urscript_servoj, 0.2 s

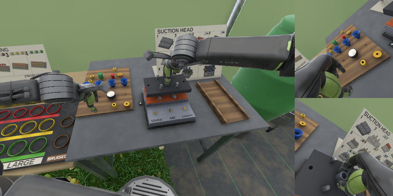R joints 108 19 -105 98 -111 67 -102, 530 3 148, 0 1 -100, 99 15 1, 15, tips 15 31 124, 24 61 125, 7 61 125, -10 43 56, -22 42 51. L joints 99 77 -98 145 54 -87 88, 366 285 108, 0 0 -100, -94 -34 0, 23, tips 15 -20 124, 15 -73 125, 6 -44 74, -10 -40 66, -21 -39 60. Torso joints 362. Base. Head 10 49. Camera 100 16 508, 65 12 -76, 18 -98 0
servoj([1.8927, 0.3351, -1.8332, 1.7082, -1.9327, 1.1630, -1.7818]) # right
rq_move(214) # right
set_thumb([0.015, 0.031, 0.124]) # right
set_index([0.024, 0.061, 0.125]) # right
set_middle([0.007, 0.061, 0.125]) # right
set_ring([-0.010, 0.043, 0.056]) # right
set_little([-0.022, 0.042, 0.051]) # right
servoj([1.7251, 1.3449, -1.7159, 2.5229, 0.9496, -1.5234, 1.5401]) # left
rq_move(193) # left
set_thumb([0.015, -0.020, 0.124]) # left
set_index([0.015, -0.073, 0.125]) # left
set_middle([0.006, -0.044, 0.074]) # left
set_ring([-0.010, -0.040, 0.066]) # left
set_little([-0.021, -0.039, 0.060]) # left
set_torso([0.362])
set_base([0.000, 0.000, 0.0000])
set_head([0.1805, 0.8534])

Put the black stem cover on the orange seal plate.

servoj([1.8855, 0.3351, -1.8372, 1.7096, -1.9422, 1.1591, -1.7766]) # right
rq_move(253) # right
set_thumb([0.018, 0.058, 0.113]) # right
set_index([0.021, 0.047, 0.120]) # right
set_middle([0.006, 0.048, 0.119]) # right
set_little([-0.021, 0.042, 0.051]) # right
set_little([-0.021, -0.039, 0.059]) # left
set_base([0.000, 0.000, -0.0003])
